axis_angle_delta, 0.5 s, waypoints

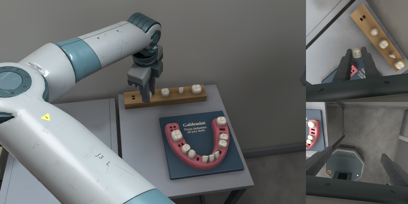R 536 -99 1024, 0 0 -100, 0 -100 0, 128. L 628 365 870, 8 -4 -100, 89 -45 9, 25. Camera 91 368 1506, 62 -2 -78, -3 -100 0

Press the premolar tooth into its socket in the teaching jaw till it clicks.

right position: 0.0 -0.1 0.0; rotation: 0.49 -0.87 -0.05 0.1
left position: -13.6 -9.6 -0.8; rotation: 0.00 0.00 -1.00 36.1; gripper: 2.2
